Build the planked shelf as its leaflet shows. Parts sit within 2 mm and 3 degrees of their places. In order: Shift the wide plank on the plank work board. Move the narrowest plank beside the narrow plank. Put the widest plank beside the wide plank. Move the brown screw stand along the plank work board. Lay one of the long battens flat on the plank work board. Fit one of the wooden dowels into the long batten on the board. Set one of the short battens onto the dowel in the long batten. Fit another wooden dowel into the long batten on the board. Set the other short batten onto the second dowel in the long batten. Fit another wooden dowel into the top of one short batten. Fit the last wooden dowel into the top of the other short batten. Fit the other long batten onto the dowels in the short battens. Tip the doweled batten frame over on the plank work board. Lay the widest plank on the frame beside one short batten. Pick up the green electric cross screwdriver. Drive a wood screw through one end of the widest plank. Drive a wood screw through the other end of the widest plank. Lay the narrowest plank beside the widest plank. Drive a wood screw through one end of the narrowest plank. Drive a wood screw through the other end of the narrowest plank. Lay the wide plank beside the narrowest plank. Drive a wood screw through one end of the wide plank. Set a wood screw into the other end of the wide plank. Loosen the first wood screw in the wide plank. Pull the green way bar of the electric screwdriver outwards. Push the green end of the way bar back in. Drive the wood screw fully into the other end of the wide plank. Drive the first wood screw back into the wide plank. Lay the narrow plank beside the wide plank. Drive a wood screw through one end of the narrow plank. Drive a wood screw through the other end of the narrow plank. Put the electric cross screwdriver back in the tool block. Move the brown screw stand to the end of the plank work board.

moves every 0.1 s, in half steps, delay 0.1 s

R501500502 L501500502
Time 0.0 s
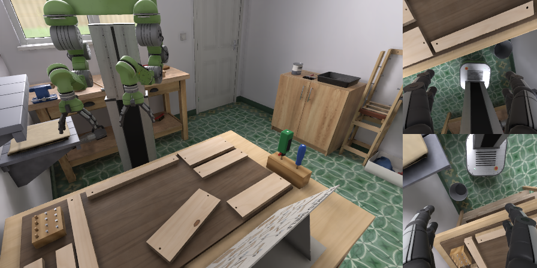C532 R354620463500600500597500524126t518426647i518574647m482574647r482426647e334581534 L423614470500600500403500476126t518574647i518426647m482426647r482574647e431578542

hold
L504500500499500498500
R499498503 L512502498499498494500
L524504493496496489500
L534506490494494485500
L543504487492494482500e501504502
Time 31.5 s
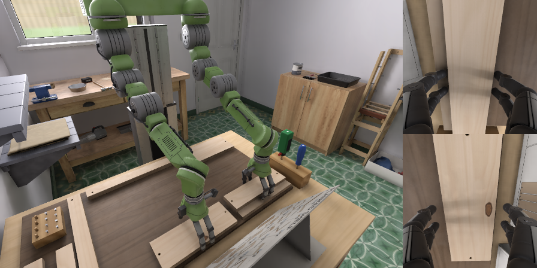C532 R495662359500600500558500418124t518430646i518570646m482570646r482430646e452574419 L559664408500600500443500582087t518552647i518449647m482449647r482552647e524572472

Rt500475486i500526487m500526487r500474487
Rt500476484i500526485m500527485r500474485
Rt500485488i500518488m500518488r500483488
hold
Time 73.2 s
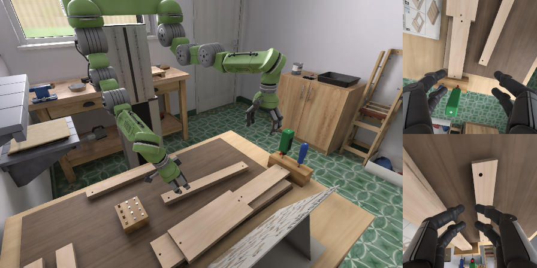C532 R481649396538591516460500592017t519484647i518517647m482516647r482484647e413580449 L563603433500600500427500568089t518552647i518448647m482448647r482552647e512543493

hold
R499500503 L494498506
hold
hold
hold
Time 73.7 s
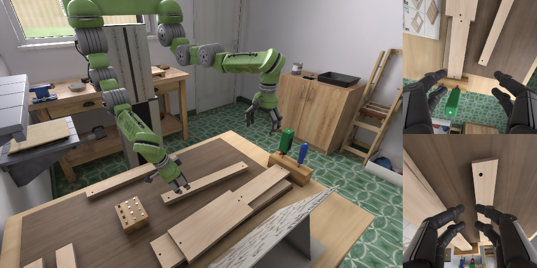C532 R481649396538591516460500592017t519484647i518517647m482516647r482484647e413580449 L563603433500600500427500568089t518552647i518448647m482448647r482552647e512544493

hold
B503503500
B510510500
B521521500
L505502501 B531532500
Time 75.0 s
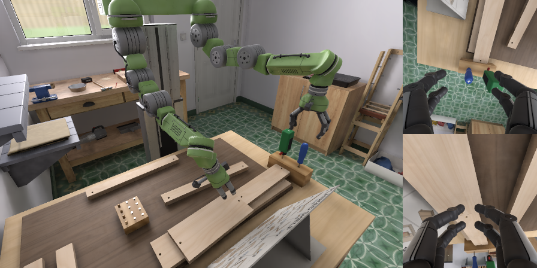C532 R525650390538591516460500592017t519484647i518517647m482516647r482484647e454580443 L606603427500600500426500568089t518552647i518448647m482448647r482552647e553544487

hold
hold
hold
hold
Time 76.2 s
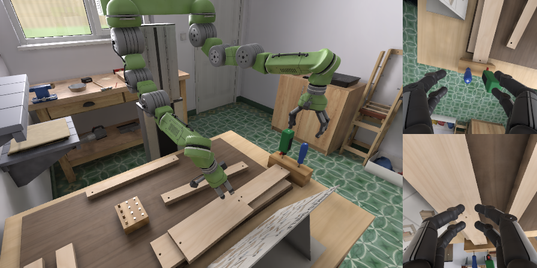C532 R521649389538591516460500592017t519484647i518517647m482516647r482484647e455580443 L605603427500600500426500568089t518552647i518448647m482448647r482552647e554543487

R401480467504512495500
R388466465503518498500
R386456470503520498500
R388446477503520501500 L496498505
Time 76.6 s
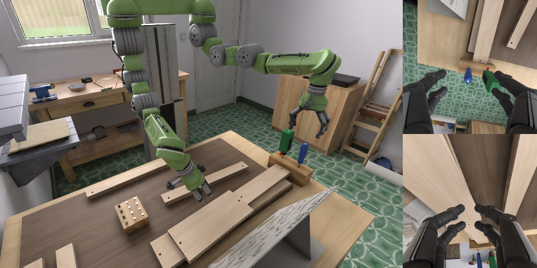C532 R501644382542590514469500595017t519484647i518517647m482516647r482484647e444583444 L605603427500600500426500568089t518552647i518448647m482448647r482552647e554543487

R388442481503520501500
R390438484502522503500
R389442487503522505500
R386454489502522508500
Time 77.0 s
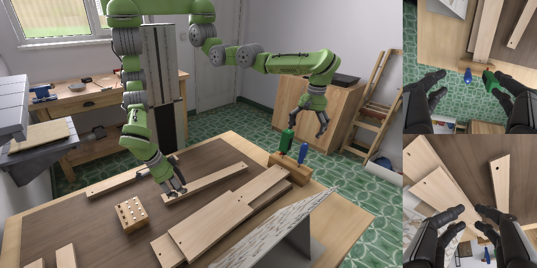C532 R478633378543590508484498599017t519484647i518517647m482516647r482484647e433581447 L605603427500600500426500568089t518552647i518448647m482448647r482552647e554543486

R384472486501524511500
R391510479501526513500
R405550471499524514500
R426582466499522514500
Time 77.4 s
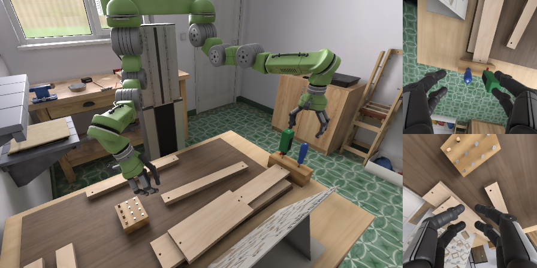C532 R456631374537593502501497600017t519484647i518517647m482516647r482484647e426580450 L605603427500600500426500568089t518552647i518448647m482448647r482552647e554543486

R444594463497518515500
R452584465495514512500
R453566469496512509500
R455540477497510506500
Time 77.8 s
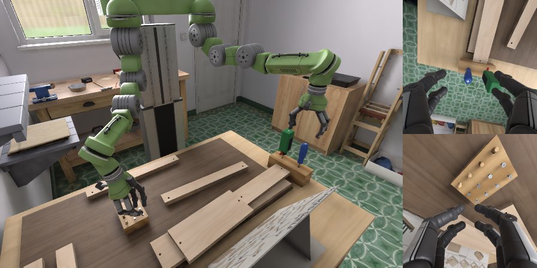C532 R444648366530595497513499599017t519484647i518517647m482516647r482484647e423585446 L605603427500600500426500568089t518552647i518448647m482448647r482552647e554543486

R462520485498506504500
R477506492
R493502499
hold
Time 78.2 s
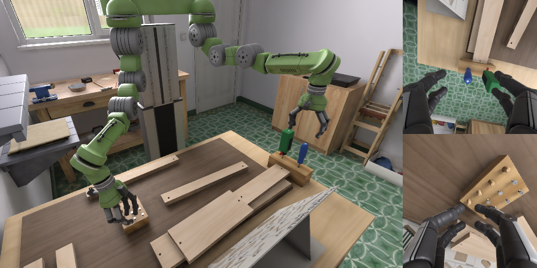C532 R437652363528596496517500599017t519484647i518517647m482516647r482484647e421586444 L605603427501600500426500568089t518552647i518448647m482448647r482552647e554543486

hold
hold
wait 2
R501496502
hold
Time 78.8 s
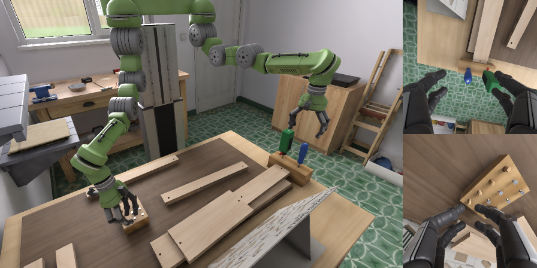C532 R437652363527596495517500599017t519484647i518517647m482516647r482484647e421586444 L605603427500600500426500568089t518552647i518448647m482448647r482552647e554543486

hold
hold
R504510502500502500500
R505522501
R504528502
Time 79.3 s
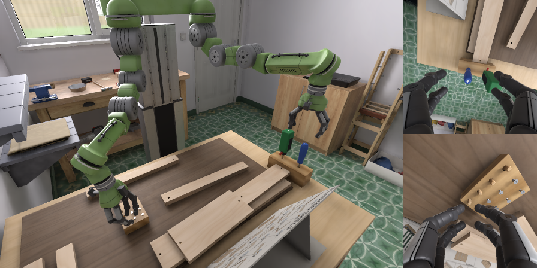C532 R438653363527596495517500598017t519484647i518517647m482516647r482484647e421586444 L605603427500600500426500568089t518552647i518448647m482448647r482552647e554543486

R501526502
R499516503
hold
hold
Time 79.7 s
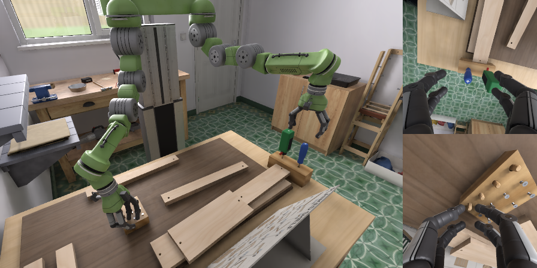C532 R438658363527596495518500598017t519484646i518517647m482516647r482484647e421587443 L605603427500600500426500568089t518552647i518448647m482448647r482552647e554543486

Ri500499500
Rt500499500
Rt500505500i500495500m500495500r500505500
R499500503
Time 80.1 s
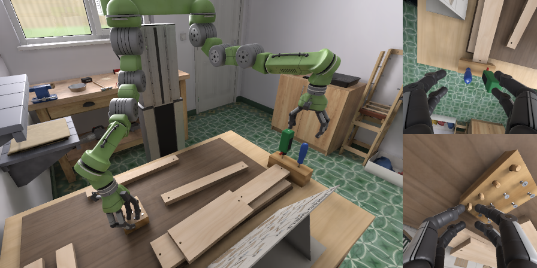C532 R438658363527596495518500598017t519484646i518517646m482516647r482484647e421587443 L605603427500600500426500568089t518552647i518448647m482448647r482552647e554543486

R499500503500500500500t500505500i500495500m500495500r500506500
Rt500505500i500495500m500495500r500506500
Rt500505500i500495500m500495500r500506500
Rt500503500i500499500m500495500r500506500
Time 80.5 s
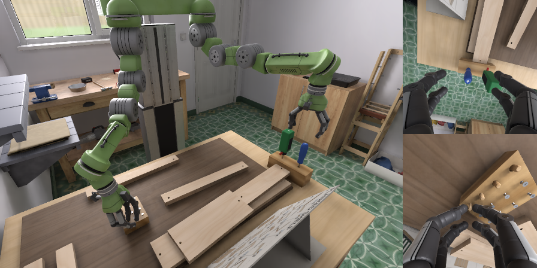C532 R438658363527596495518500598006t519489647i518512647m482511647r482490647e422587443 L605603427500600500426500568089t518552647i518448647m482448647r482552647e554543486

Ri500498499m500499499r500502499
Rt500505497i500493497m500495497r500505497
Ri500491497m500494497r500506497
Rt500505498m500494498
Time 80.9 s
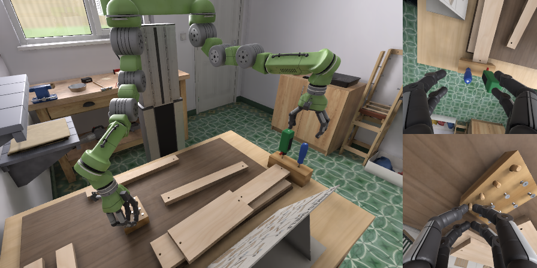C532 R438658363527596495518500598005t518491647i518511647m482508646r482494646e422587443 L605603427500600500426500568089t518552647i518448647m482448647r482552647e554543486

Rm500494498
hold
hold
hold
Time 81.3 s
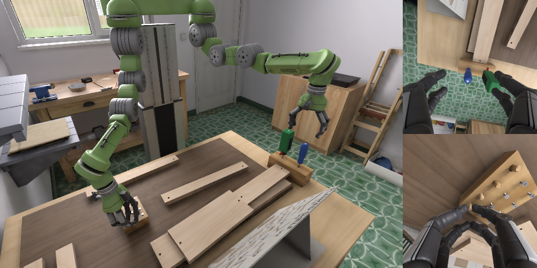C532 R438658363527596495518500598004t518491647i518511647m482507646r482494646e422587443 L605603427500600500426500568089t518552647i518448647m482448647r482552647e554543486

hold
hold
hold
hold
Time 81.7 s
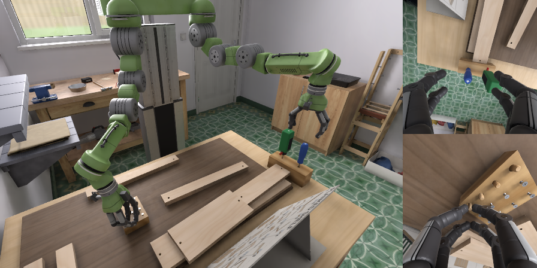C532 R438658363527596495518500598004t518491647i518511647m482507646r482494646e422587443 L605603427500600500426500568089t518552647i518448647m482448647r482552647e554543486

hold
R501486502
R499472503
R499458503
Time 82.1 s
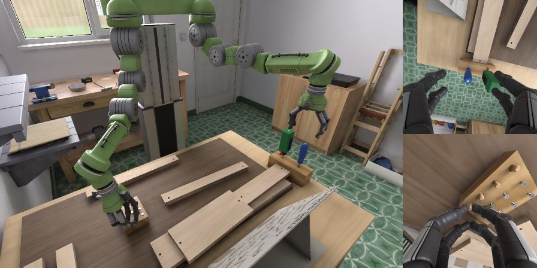C532 R438657363527596495518500598004t518491647i518511647m482507646r482494646e422587443 L605603427500600500426500568089t518552647i518448647m482448647r482552647e554543486

R506454506
R534454515501494502500
R566458527501488506500
R592466540499480507500
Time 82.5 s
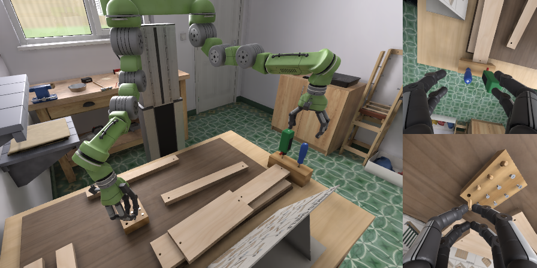C532 R440649364527596495517500599004t518491647i518510647m482507646r482494646e423585444 L605603427501600500426500568089t518552647i518448647m482448647r482552647e554543486

R604470549499474507500
R607474559499468507500
R604474565499468507500
R600478570499468507500
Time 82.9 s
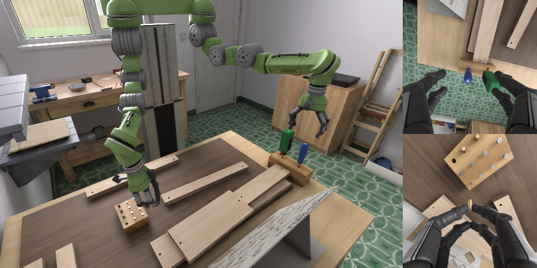C532 R460642373521598499500501600004t518491647i518510647m482507646r482494646e430584450 L605603427500600500426500568089t518552647i518448647m482448647r482552647e554543486

R599480573501468506500
R599484573500468504500
R599486573502470503500
R599488573501472502500
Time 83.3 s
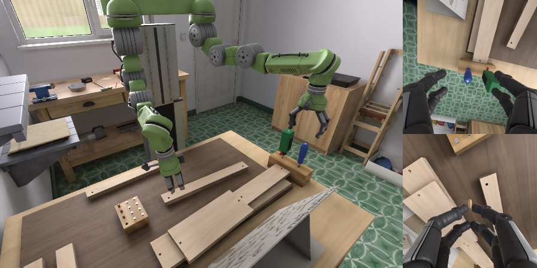C532 R481639387516599502477501597004t518491647i518510647m482507646r482494646e438584456 L605603427500600500426500568089t518552647i518448647m482448647r482552647e554543486

R599490573503474501500
R599494573502476499500
R598494571503480498500
R599498573502484496500
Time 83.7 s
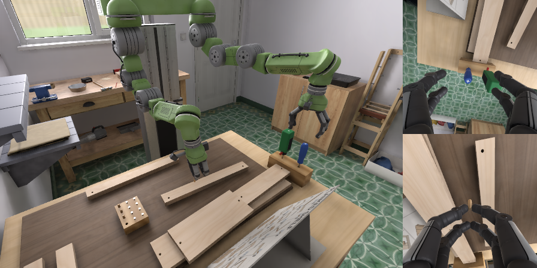C532 R501637402514599506460500591004t518491647i518510647m482507646r482494646e445582459 L605603427500600500426500568089t518552647i518448647m482448647r482552647e554543486

R597500574503488494500
R597502574503490494500
R596502572503492494500
R594508576503494494500
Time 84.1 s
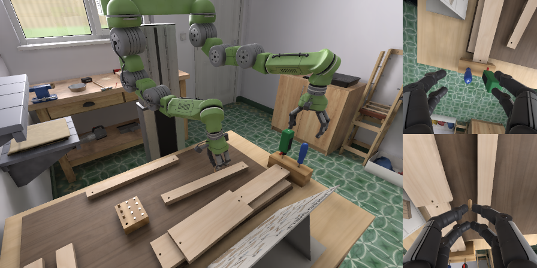C532 R522637416515598509451500587004t518491647i518510647m482507646r482494646e454581462 L605603427500600500426500568089t518552647i518448647m482448647r482552647e554543486

R589512580502496492500
R584518583502498492500
R580524583502498492500
R571534579502502492500
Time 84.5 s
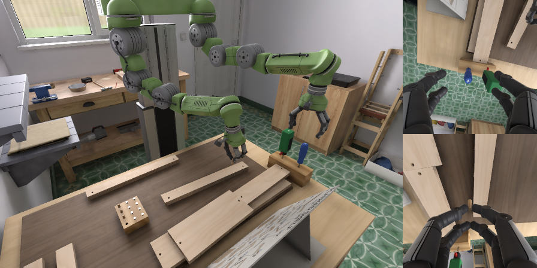C532 R541640432519598511448500585004t518491647i518510647m482507646r482494646e463580465 L605603427500600500426500568089t518552647i518448647m482448647r482552647e554543486

R558544570505504493500
R539552549504504495500
R520554528502504496500
R506546510
